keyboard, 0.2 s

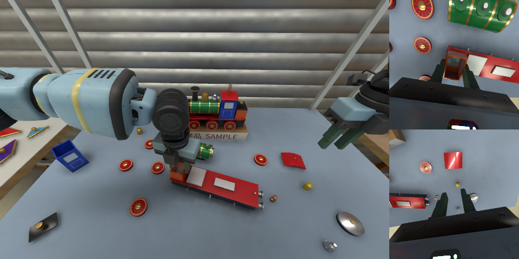R 354 270 234, 0 100 1, 100 0 -4, 32. L -45 373 229, 0 100 1, 95 0 -32, 39. Base. Camera 449, 0 69 73, 100 0 0

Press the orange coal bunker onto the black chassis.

L> x10
